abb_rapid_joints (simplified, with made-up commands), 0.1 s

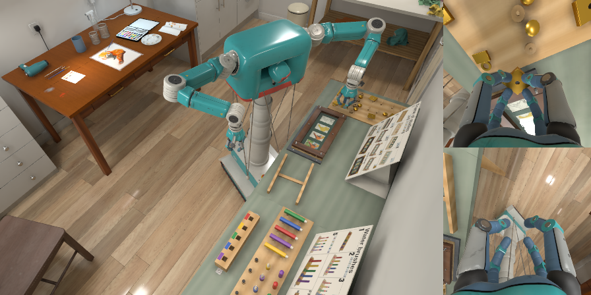R joints 66 93 -68 123 95 -79 -142, 362 -393 161, 0 -1 -100, -99 -12 0, 36, tips 0 -24 123, 25 0 123, 0 25 123, -25 0 123. L joints 63 83 -79 130 -100 71 110, 332 333 76, 0 0 -100, 68 74 0, 26, tips 0 19 122, 20 0 122, 0 -20 123, -21 0 122. Torso joints 465. Base. Camera 1161 -838 1246, -58 27 -77, 46 88 -4
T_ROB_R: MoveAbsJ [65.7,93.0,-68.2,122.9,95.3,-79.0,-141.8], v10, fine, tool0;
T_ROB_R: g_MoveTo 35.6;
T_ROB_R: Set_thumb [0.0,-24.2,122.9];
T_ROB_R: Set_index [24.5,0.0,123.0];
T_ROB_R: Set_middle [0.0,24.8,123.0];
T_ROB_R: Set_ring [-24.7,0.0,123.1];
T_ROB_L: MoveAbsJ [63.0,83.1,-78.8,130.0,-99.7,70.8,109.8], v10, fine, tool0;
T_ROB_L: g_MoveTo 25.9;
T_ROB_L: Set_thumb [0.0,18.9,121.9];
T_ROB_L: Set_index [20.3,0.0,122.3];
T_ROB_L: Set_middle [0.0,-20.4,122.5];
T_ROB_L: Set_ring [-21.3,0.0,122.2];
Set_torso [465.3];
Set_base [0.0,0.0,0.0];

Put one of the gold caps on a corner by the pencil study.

T_ROB_R: MoveAbsJ [65.7,93.1,-68.1,122.9,95.4,-79.0,-141.8], v10, fine, tool0;
T_ROB_R: g_MoveTo 36.0;
T_ROB_R: Set_thumb [0.0,-23.5,122.3];
T_ROB_R: Set_index [24.9,0.0,123.5];
T_ROB_R: Set_middle [0.0,25.1,123.1];
T_ROB_R: Set_ring [-25.0,0.0,123.2];
T_ROB_L: MoveAbsJ [65.8,74.2,-78.3,126.4,-99.7,74.3,103.3], v400, fine, tool0;
T_ROB_L: g_MoveTo 11.1;
T_ROB_L: Set_thumb [0.0,13.0,119.0];
T_ROB_L: Set_index [8.4,0.0,117.2];
T_ROB_L: Set_middle [0.0,-8.4,117.4];
T_ROB_L: Set_ring [-9.4,0.0,117.1];
Set_base [0.3,0.0,0.0];
